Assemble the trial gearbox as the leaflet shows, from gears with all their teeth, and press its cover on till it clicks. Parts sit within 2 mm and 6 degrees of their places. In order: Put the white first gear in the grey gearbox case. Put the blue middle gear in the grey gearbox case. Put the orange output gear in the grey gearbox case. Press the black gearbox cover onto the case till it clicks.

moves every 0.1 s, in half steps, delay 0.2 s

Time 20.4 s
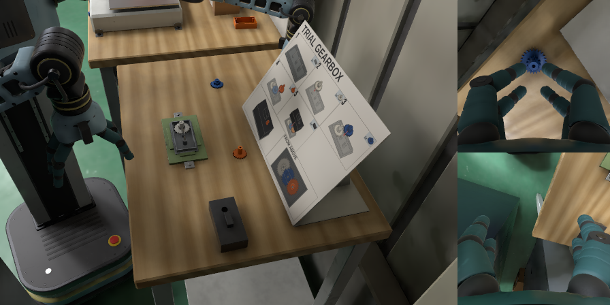C547 R439639368499600500585500552112t519434631i519566631m481566631r481434631e368612365 L552684496500600500453500412019t519518631i519482630m481482630r481518630e476614504

Lt500500499
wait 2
L494498502t500495500i500505500m500506500r500495500
L493498503t500496500
Lt500496500i500505500m500506500r500495500
Lt500495500i500505500m500505500r500495500
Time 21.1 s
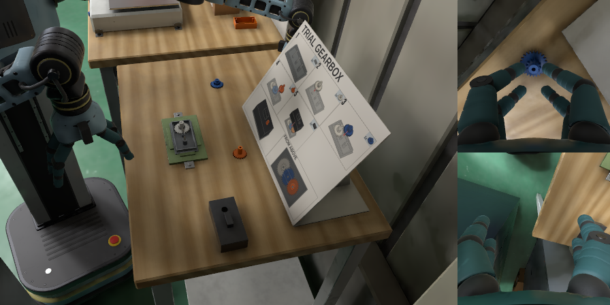C547 R439639368499600500585500552112t519434631i519566631m481566631r481434631e368612365 L552686496500600500454500411020t519518631i519482631m481482631r481518631e476615503

Lt500499500i500501499m500502499r500499499
Lt500497499i500506498m500506498r500495498
Lt500495497i500511495m500509495r500491496
Li500510496m500508496
Lt500494498m500506498
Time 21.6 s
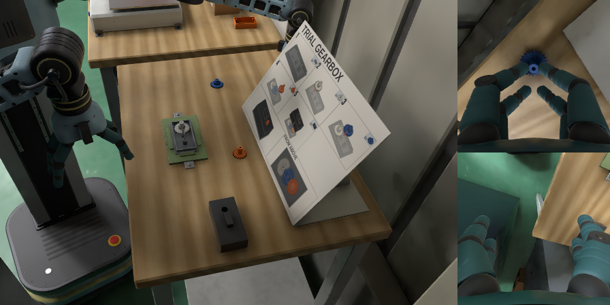C547 R439639368500600500585500552112t519434631i519566631m481566631r481434631e368612365 L552686496500600500454500411011t519513631i519486631m481490631r481512630e476615503

L494494502
L493482509
L489464515
L475438519500506500500
L458420519501514502500
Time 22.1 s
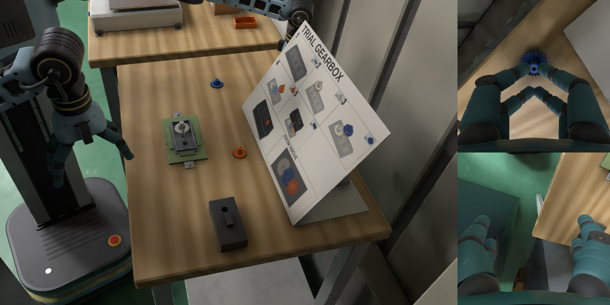C547 R439639368499600500585500552112t519434631i519566631m481566631r481434631e368612365 L552685496500600499454500411008t519512630i519488630m481495629r481507629e476615504

L425424524501530502500
L397438529500544500500
L377462526502556499500
L369478517503564501500e396546562
L368492493502566504500
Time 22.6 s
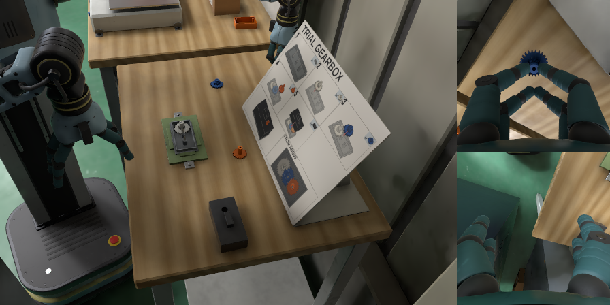C547 R439639368499600500585500552112t519434631i519566631m481566631r481434631e368612365 L541672500501600499441500419008t519512630i519488630m481495629r481507629e465617516

L371498468502568504500
L381500441500568504500
L392500421500568504500
L406500402500568504500
L419500391499568503500
